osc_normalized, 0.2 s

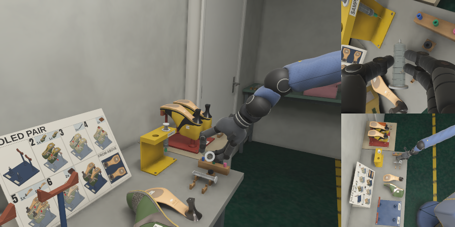R 823 126 981, 39 49 -78, -13 -81 -58, 18, tips 0 -19 176, 15 21 177, -15 22 177. Base. Camera -11 377 1380, 95 -12 -28, -12 -99 2

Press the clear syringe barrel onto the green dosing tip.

[0.095, -0.073, 0.013, 0.243, 0.257, -0.305, 0.96, 0.000, 0.000, 0.000, 0.000, 0.000, 0.000, 0.000, 0.000, 0.000, 0.000, 0.000, 0.000]
